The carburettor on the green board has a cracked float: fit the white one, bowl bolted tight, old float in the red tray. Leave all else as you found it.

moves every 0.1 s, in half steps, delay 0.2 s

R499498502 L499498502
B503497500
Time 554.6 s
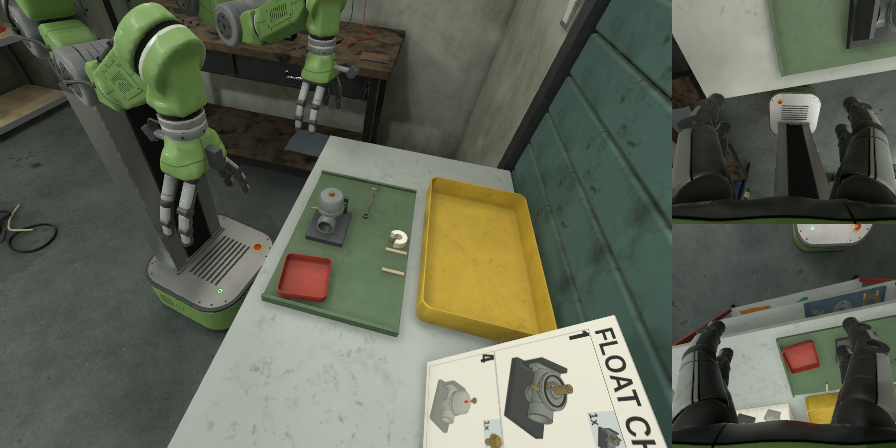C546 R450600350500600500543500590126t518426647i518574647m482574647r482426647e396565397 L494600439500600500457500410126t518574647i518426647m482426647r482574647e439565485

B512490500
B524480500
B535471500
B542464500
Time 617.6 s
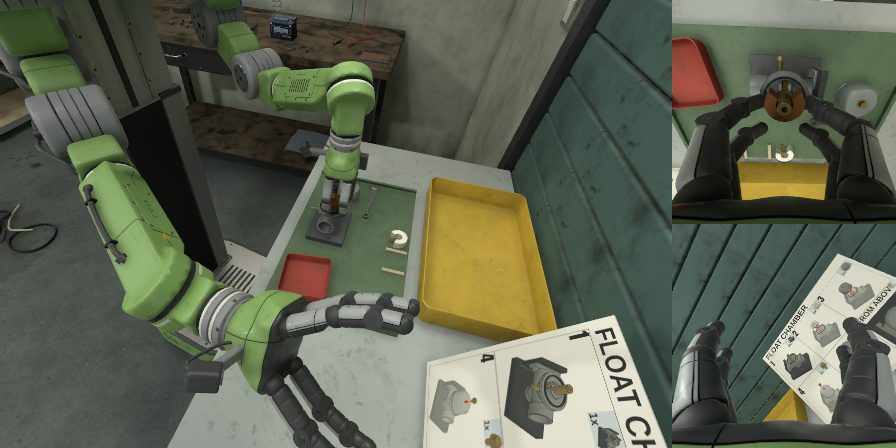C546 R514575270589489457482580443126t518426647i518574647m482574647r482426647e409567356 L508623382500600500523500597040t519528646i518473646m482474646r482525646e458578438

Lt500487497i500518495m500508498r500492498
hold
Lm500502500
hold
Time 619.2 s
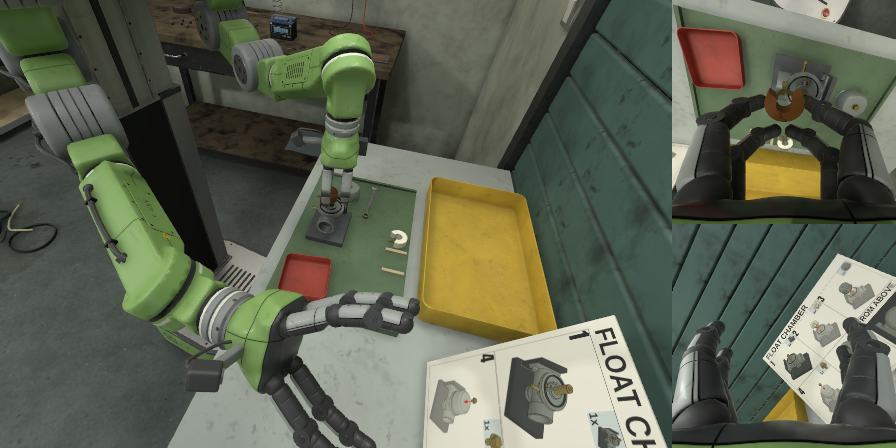C546 R514575271589489457482580443126t518426647i518574647m482574647r482426647e409567356 L505611373500600500501500600037t519527646i518474646m482490642r482509642e460571433

Re501498498 L460498404498432499500e505496434
Re501496498 L461506410497434500500e504504435
Re501494498 L469532429497448500500e500522450
L480562454496466499500e498534473
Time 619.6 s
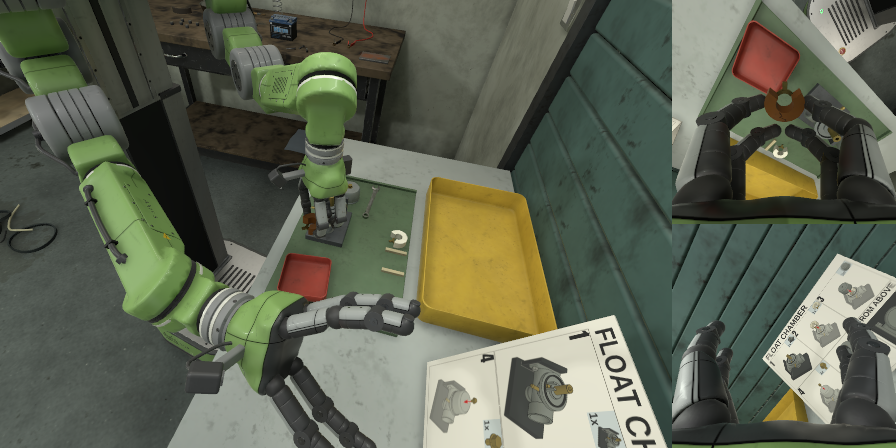C546 R514575270589489457482580443126t518426647i518574647m482574647r482426647e409567356 L498611354500600502455499589037t519527646i518474646m482490642r482509642e462569420

Re501504498 L489574479496482499500e495540494
L496570495
L499556502
L499542504
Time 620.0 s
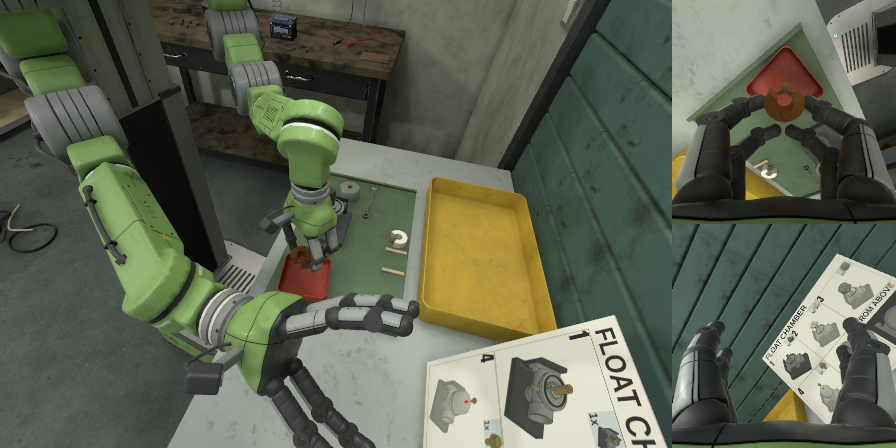C546 R514575270589489457482580443126t518426647i518574647m482574647r482426647e409567356 L494623344500600501437499577037t519527646i518474646m482490642r482509642e462574413

L500520503
hold
hold
hold
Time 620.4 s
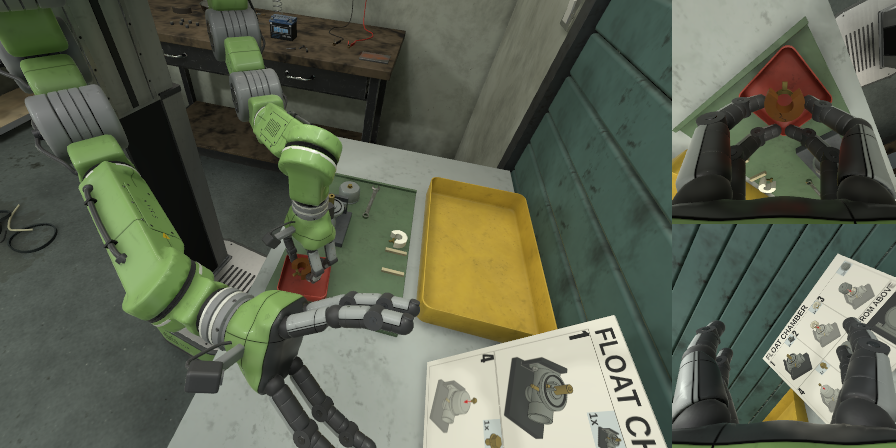C546 R514575270589489457482580443126t518426647i518574647m482574647r482426647e409567356 L494630345500600500437500577037t519527646i518474646m482490642r482509642e461578414

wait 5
L498514506
L497530510
L498540509t500487496i500518496
L498538506
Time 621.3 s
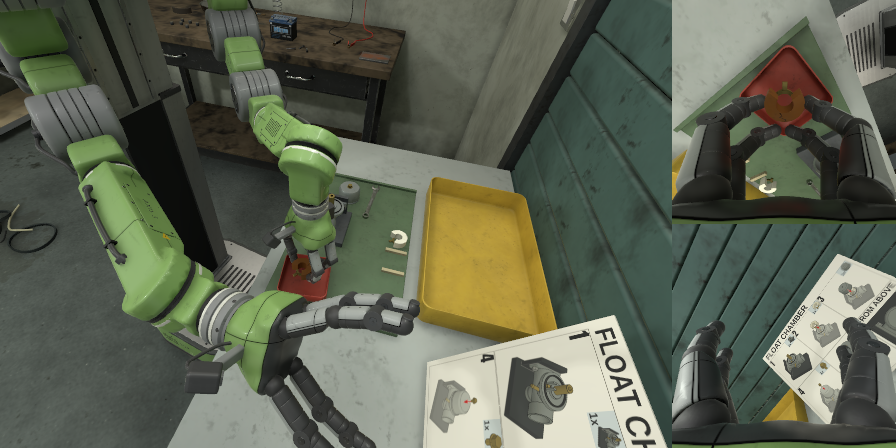C546 R514575270589489457482580443126t518426647i518574647m482574647r482426647e409567356 L494631345500600500437500578037t519527646i518474646m482490642r482509642e461579414

L498528503
L499518502
L499510502
L500506503
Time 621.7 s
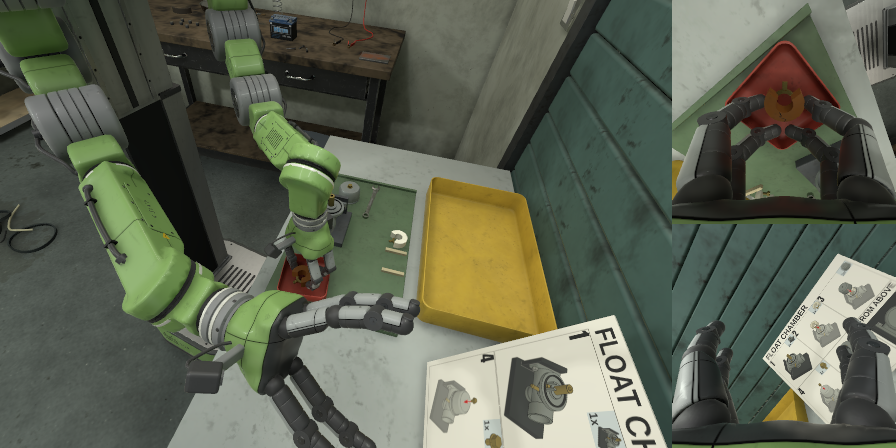C546 R514575270589489457482580443126t518426647i518574647m482574647r482426647e409567356 L494639346500600500437500577037t519527646i518473647m482490642r482509642e461582415

hold
L500500503
hold
hold
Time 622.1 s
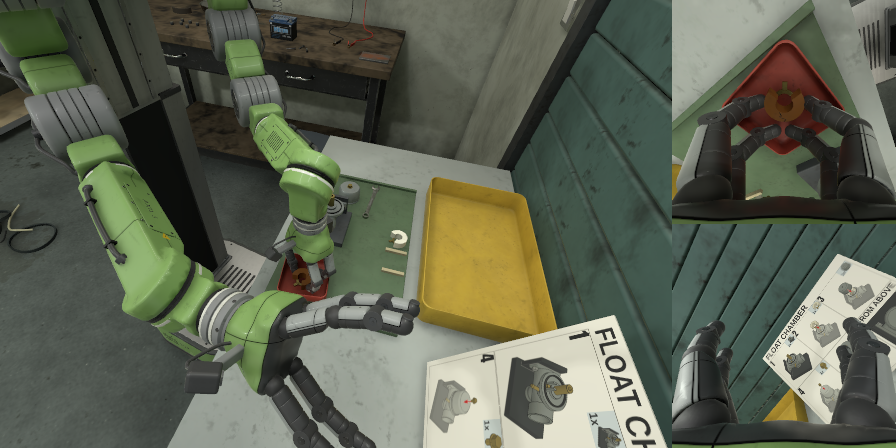C546 R514575270589489457482580443126t518426647i518574647m482574647r482426647e409567356 L494641345500600500437500577037t519527646i518473647m482490642r482509642e461582415

Lt500503500i500495500
Lt500504500
Lt500505500i500495500
Lt500502500
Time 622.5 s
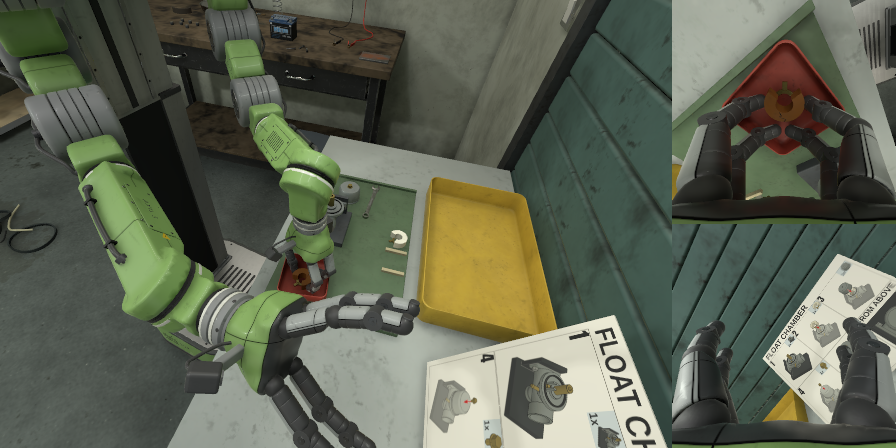C546 R514575270589489457482580443126t518426647i518574647m482574647r482426647e409567356 L494641346500600500437500577039t519527646i518473647m482490642r482509642e461582415

Lt500499500i500501500
Lt500497500
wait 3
L499480502
L499456502
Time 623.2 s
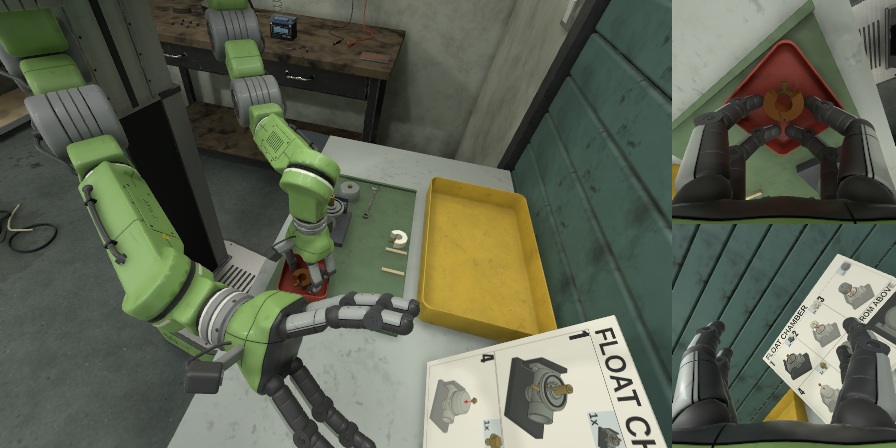C546 R514575270589489457482580443126t518426647i518574647m482574647r482426647e409567356 L494641346500600500437500577043t519528646i518470647m482490642r482509642e461582415

L499430502t500501500
L498412503t500502500
L499418504i500499500
L499454502
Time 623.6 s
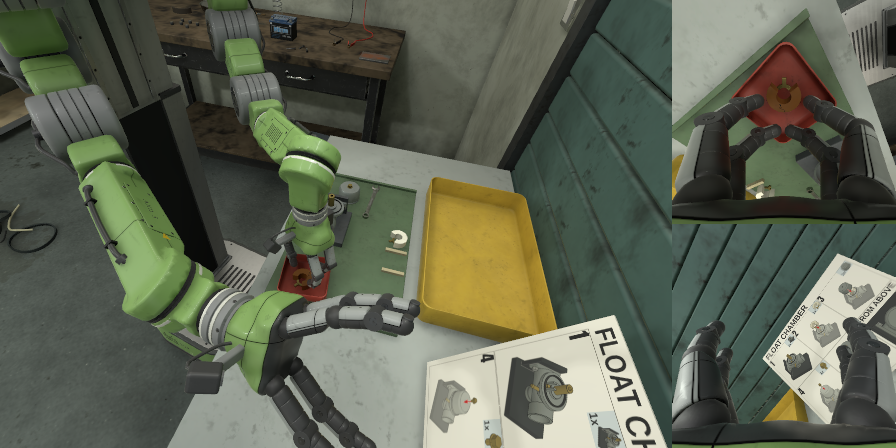C546 R514575270589489457482580443126t518426647i518574647m482574647r482426647e409567356 L494633345500600499437500578043t519528646i518470647m482490642r482509642e461580415

L500486503t500501500
hold
hold
L518498513500508500500t499498500i500503499m500490503r500510503
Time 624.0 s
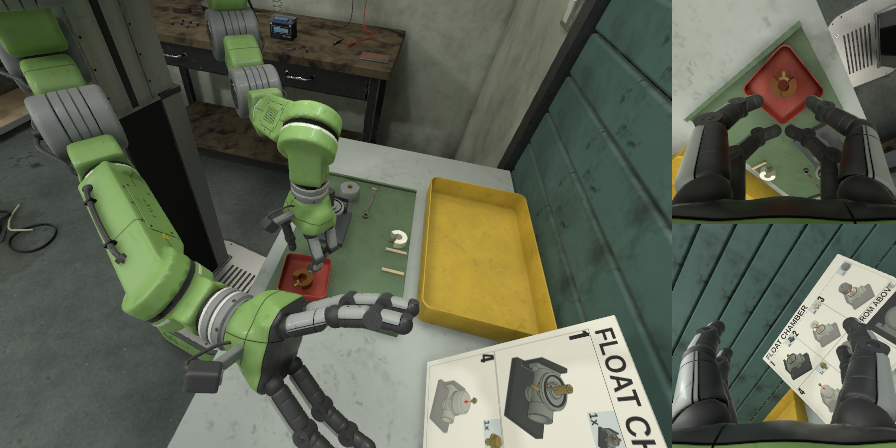C546 R514575270589489457482580443126t518426647i518574647m482574647r482426647e409567356 L494623346500600500437500578045t519530646i518469647m482490642r482509642e461577414

L539500525500516500500t499502500i500498499m500477504r500524505
L567500538500526500500i500497500m500479504
L583502546500534500500
L597502554500540500500
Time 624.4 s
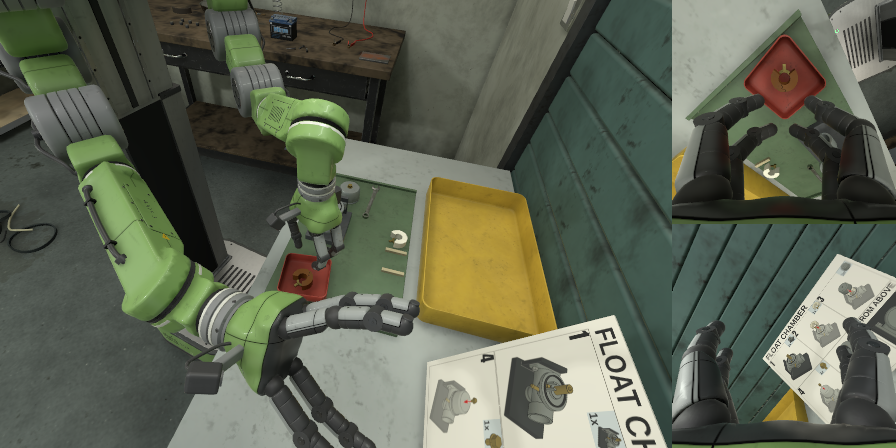C546 R514575270589489457482580443126t518426647i518574647m482574647r482426647e409567356 L498622348500600500441500581044t518530646i518470646m482480645r482519645e463576415

L604502559501542498500
L606500558501544498500
L606500558501544498500
L604502559498544499500
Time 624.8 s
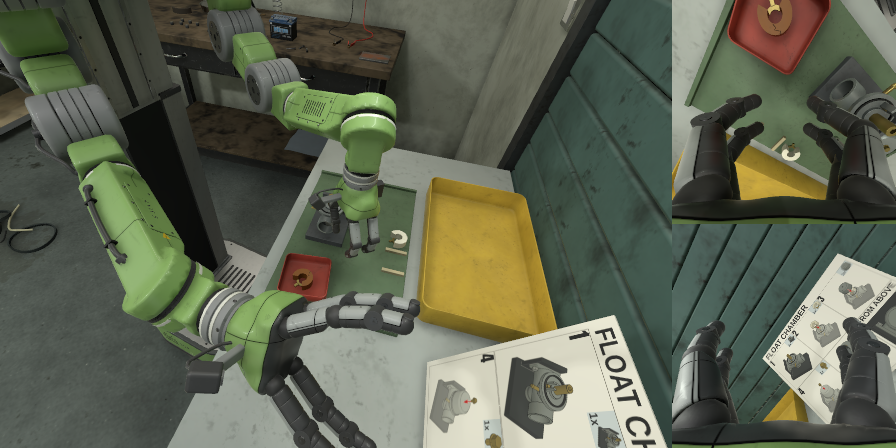C546 R514575270589489457482580443126t518426647i518574647m482574647r482426647e409567356 L517623358499600500465500594050t518533646i518467647m482467647r482532647e471574418

L598504557498542499500
L584510549500536497500
L567520538501528498500
L540530523501518498500
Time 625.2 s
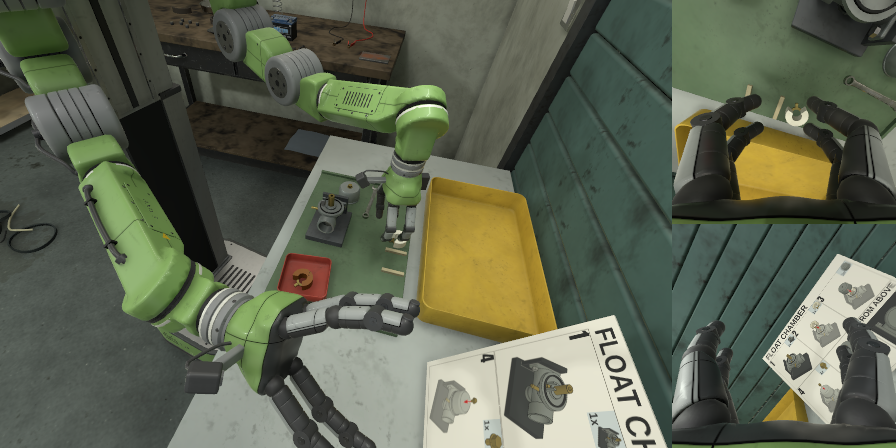C546 R514575270589489457482580443126t518426647i518574647m482574647r482426647e409567356 L539624369499600500495500600050t518533646i518467647m482467647r482533647e482570421

L517530511
L502520504
L499506502498500499500
hold
